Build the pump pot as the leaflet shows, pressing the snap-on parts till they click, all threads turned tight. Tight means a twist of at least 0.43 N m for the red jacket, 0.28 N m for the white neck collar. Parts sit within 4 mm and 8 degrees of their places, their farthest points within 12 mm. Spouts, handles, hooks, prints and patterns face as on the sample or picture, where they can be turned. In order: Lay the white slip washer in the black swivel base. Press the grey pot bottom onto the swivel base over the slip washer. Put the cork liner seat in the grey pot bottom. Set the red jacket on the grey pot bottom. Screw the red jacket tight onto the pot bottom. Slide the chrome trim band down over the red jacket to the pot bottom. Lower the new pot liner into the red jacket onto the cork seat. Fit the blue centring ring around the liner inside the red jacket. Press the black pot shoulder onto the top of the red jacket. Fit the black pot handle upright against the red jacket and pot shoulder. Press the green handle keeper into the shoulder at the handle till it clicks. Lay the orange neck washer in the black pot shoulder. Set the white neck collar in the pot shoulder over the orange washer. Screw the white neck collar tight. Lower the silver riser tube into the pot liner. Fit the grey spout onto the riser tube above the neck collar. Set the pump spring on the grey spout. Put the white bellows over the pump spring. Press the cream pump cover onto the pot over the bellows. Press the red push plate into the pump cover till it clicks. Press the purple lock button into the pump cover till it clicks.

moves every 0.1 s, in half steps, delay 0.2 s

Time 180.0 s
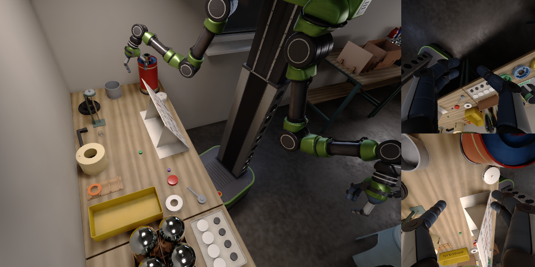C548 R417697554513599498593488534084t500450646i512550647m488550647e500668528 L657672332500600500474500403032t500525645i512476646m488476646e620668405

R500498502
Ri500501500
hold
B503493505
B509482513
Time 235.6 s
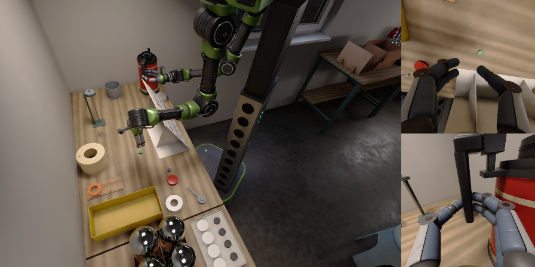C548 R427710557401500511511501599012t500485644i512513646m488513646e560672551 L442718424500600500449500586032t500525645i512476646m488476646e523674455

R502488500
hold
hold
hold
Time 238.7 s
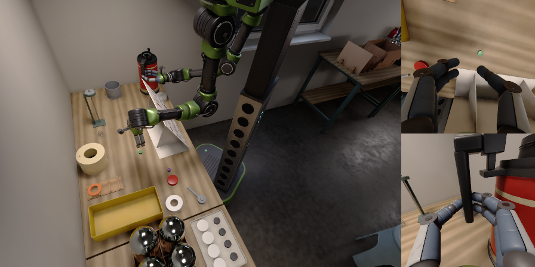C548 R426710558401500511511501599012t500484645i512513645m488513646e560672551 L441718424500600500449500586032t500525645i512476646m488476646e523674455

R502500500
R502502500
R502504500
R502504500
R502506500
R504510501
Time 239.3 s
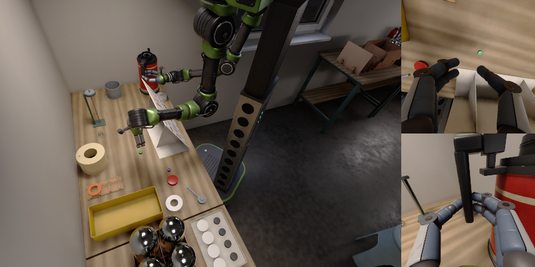C548 R426711558401500511511501599012t500484645i512513645m488513646e559672551 L441718424500600500449500586032t500525645i512476646m488476646e523674455

R504512501
R504514501
R502514500
R502512500
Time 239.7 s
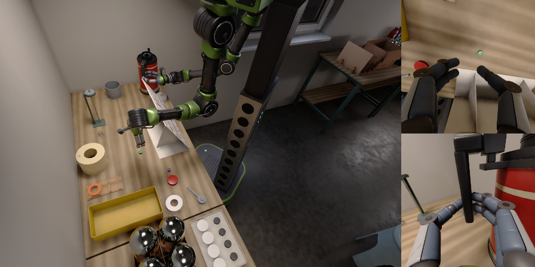C548 R426712558401500511511501599012t500484645i512513645m488513646e558672551 L441718424500600500449500586032t500525645i512476646m488476646e523674455

hold
Rt500526487m500476488
hold
hold
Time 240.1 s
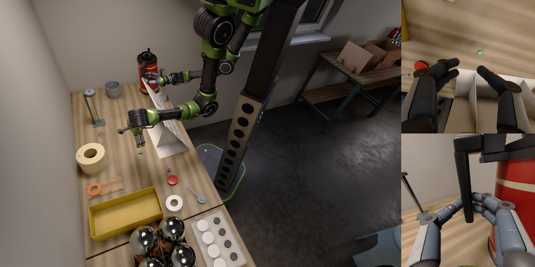C548 R426714558401500511511501599012t500484645i512513645m488513646e557672552 L441718424500600500449500586032t500525645i512476646m488476646e523674455

Rt500515494i500486494m500486494
Rt500501500i500499500m500499500
Rt500499500i500501500m500501500
R504498499t500498500i500503500m500503500
R518498499t500497500i500503500m500503500
R533498495i500503500m500503500
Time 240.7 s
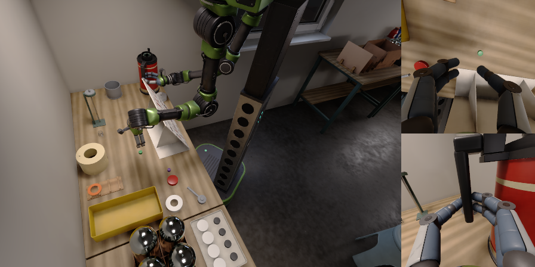C548 R426714558401500511511501599015t500483645i512514646m488514646e557672552 L441718424500600500449500586032t500525645i512476646m488476646e523674455

R547498496
R552498494
R549498496i500502500m500502500
R541498497t500499500i500502500m500502500
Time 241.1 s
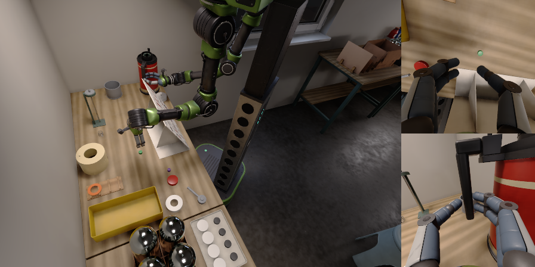C548 R430714557401500511511501599021t500480645i512517646m488518646e561673551 L441718424500600500449500586032t500525645i512476646m488476646e523674455

R527500498i500502500m500502500
R514500498t500499500i500502500m500502500
Rt500499500
hold
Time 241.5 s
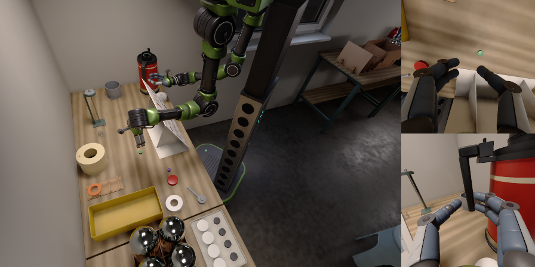C548 R437714556401500511511501599023t500479645i512519646m488520646e568673549 L442718424500600500449500586032t500525645i512476646m488476646e523674455

hold
hold
R504490501e500492500 L502490500e500492500
R504476501e500476500 L502476500e500476500
R502456500e500460500 L502456500e500460500
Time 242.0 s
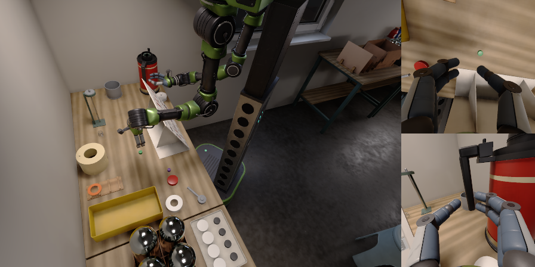C548 R438714556401500511511501599025t500478645i512521646m488521646e569674549 L441718424500600500449500586032t500525645i512476646m488476646e523674455

R502440500e504450499 L502440500e498450500
R502434500e506446499 L502434500e498446500
R502436500e504446499 L502436500e498446500
R502442500e502446500 L502442500e500446500
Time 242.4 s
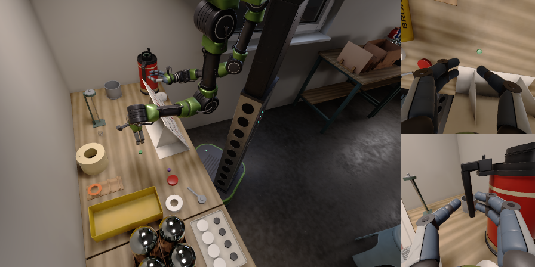C548 R438707556401500511511501599025t500478645i512521646m488521646e569668549 L441711424500600500449500586032t500525645i512476646m488476646e523669455

R502446500e500446500 L502446500e500446500
R502448500e500446500 L502446500e500446500
R502448500e500446500 L502446500e500446500
R504454501e496446501 L502454500e500446500
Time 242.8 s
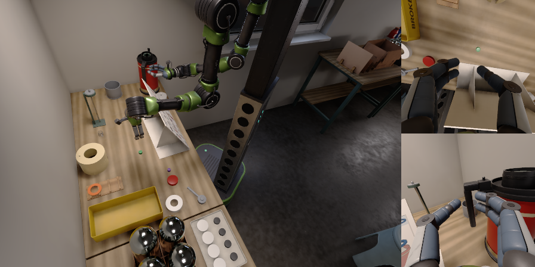C548 R438698556401500511511501599025t500478645i512521646m488521646e570660549 L441702424500600500449500586032t500525645i512476646m488476646e523660454

R504466501e494456501 L502468500e502456500
hold
hold
hold
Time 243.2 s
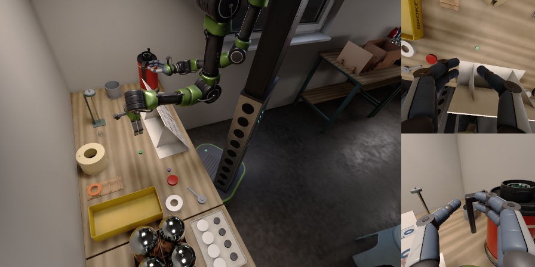C548 R438691556401500511511501599025t500478645i512521646m488521646e569651549 L441695424500600500449500586032t500525645i512476646m488476646e523651454

hold
R516498490514490502500t500494500i500506500m500506500 L501518504500514500500
R530500481528480505500t500486500i500514500m500514500 L498542510500530500500
R543502473543468507500t500478500i500522500m500522500 L495568517500548498500
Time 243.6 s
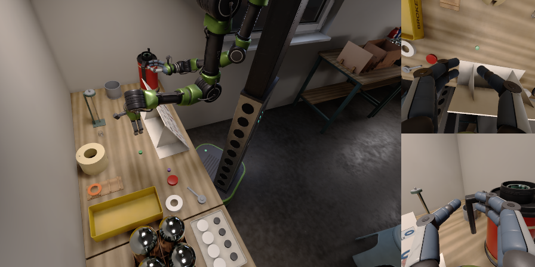C548 R438690556401500511511501599026t500478645i512521646m488521646e569650549 L441695424500600500449500586032t500525645i512476646m488476646e523650455

R552502468553460509500t500474500i500526500m500526500 L492584521500558498500
R556502467559456510500t500478500i500522500m500522500 L492594523500566498500
R559504465559454510500 L494598525502568500500
R559504465559452510500i500507500 L494598525502568500500
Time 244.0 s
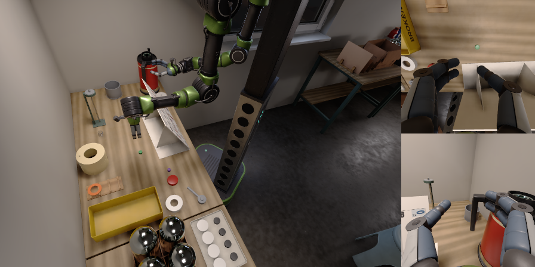C548 R444691551400495493494477597072t500454646i512544647m488544647e571650549 L440706427501600499473501596032t500525645i512476646m488476646e520650453

R560504465559452510500 L496596526502568500500
R560502469559452510500 L496596526502568500500
R560502469559452510500 L496594524502570500500
R558502471559452510500 L498592524502570500500
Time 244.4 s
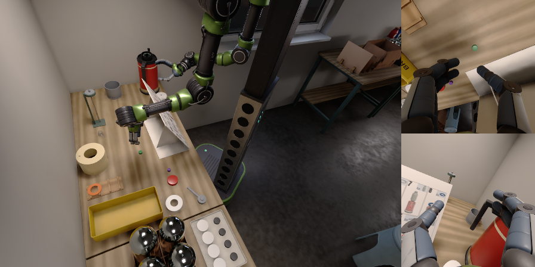C548 R454691545406497465472445579091t500445646i512553647m488553647e574650548 L439723431501600500512500599032t500525645i512476646m488476646e514650450

R558504471559450510500 L500590524500568500500
R557504473557450510500 L501582520500562502500
R557502475557450510500 L503570517502556502500
R559502475557450510500 L502556512502546502500
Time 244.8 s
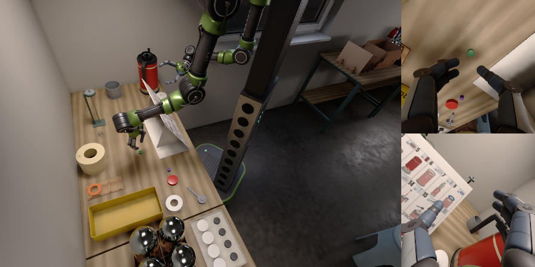C548 R463692540419508441459421546092t500445646i512554647m488554647e577650547 L438738435501600500549500587032t500525645i512476646m488476646e504649447

R559502475557450510500 L503542509500536502500
R560502478557448510500 L503524505500522502500
R558502479555448509500
R558502481555448509500
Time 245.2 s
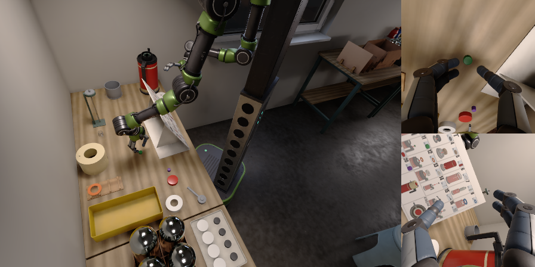C548 R473693535438526426456410506092t500445646i512554647m488554647e579650546 L438748437500600500570500572032t500525645i512476646m488476646e497647445

R560502480556448507500
R560500482556446507500
R560500482555446509500
R561500484553446509500
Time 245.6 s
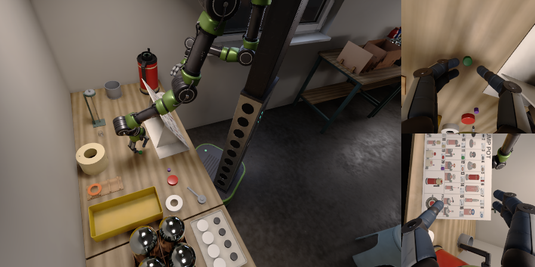C548 R483695531459548423465413465092t500445646i512554647m488554647e583650545 L438749437500600500572500570032t500525645i512476646m488476646e496647445

R561500484553446509500
R561498486553446509500
R563498486553446509500
R563496488553446509500
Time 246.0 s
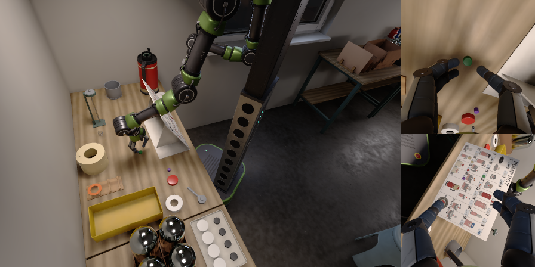C548 R493695529479570432485428432092t500445646i512554647m488554647e587649546 L438749437500600500572500570032t500525645i512476646m488476646e496647445

R564498490553446509500
R564496492551444509500
R566496493552444507500
R566496495552444507500
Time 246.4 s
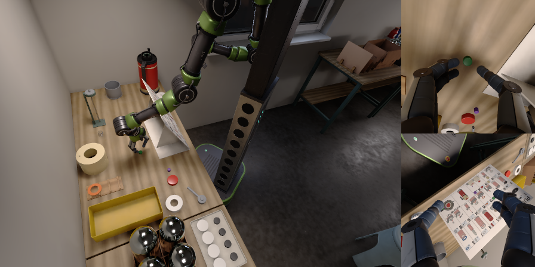C548 R504695527493587452512453413092t500445646i512554647m488554647e594648549 L438749437500600500572500570032t500525645i512476646m488476646e496647445

R565496497549444508500
R561494498547446508500 L502500500
R557494499541450507500
R547494500536458506500
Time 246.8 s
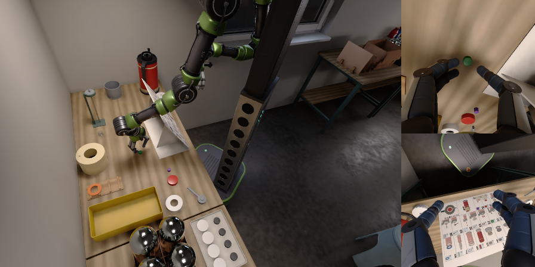C548 R513695527501597475539477411092t500445646i512554647m488554647e600646557 L438749437500600500572500570032t500525645i512476646m488476646e496647445

R538498502526468504500 L502498500
R524498502516480503500
hold
hold
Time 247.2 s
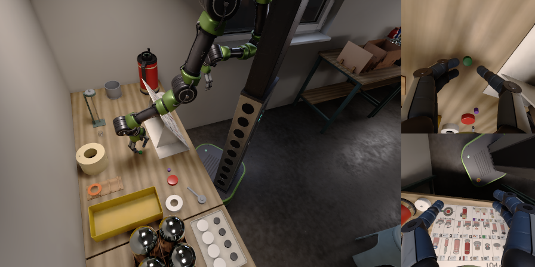C548 R521695528500600497561497421092t500445646i512554647m488554647e601645566 L438749437500600500572500570032t500525645i512476646m488476646e495647445

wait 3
R502500498
hold
R502502498
hold
hold
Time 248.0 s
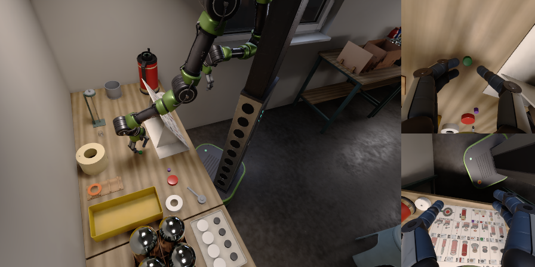C548 R522695528500600500564500423092t500445646i512554647m488554647e601644568 L438749437500600500572500570032t500525645i512476646m488476646e496647445

hold
L502518500
L500536500
L500546500
L500540500
